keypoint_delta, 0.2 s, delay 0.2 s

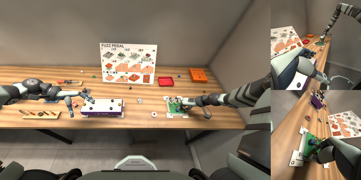R 315 613 325, 0 100 1, -87 -1 50, 4, tips 13 28 105, 14 52 106, 6 38 59, -8 35 52. L -239 419 224, 51 66 -56, -74 1 -67, 81, tips 13 10 103, 18 -89 104, 3 -89 105, -11 -90 102. Base. Head 0 52. Camera 644, 0 78 62, 100 0 0

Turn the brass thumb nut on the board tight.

R500500500506500496495500503t495496500i505504500m500500500r500500500 L500500500 B500500500 E500500
